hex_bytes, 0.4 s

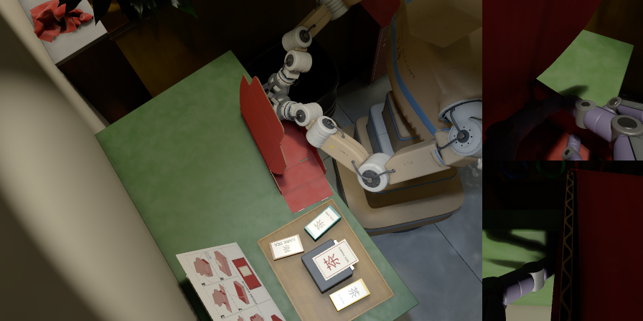R -164 1674 793, -57 77 -27, 45 2 -89, 3, tips 0 -11 142, 0 8 141. L -179 1605 775, -74 51 45, 48 -8 87, 0, tips 0 8 145, 0 -7 145. Base. Camera 2549, -13 93 33, 99 14 0

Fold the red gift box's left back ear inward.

7C87D78027667FB744FFF8008008008007F57F074579840F8C27D496EA228009138168006E9812800800800
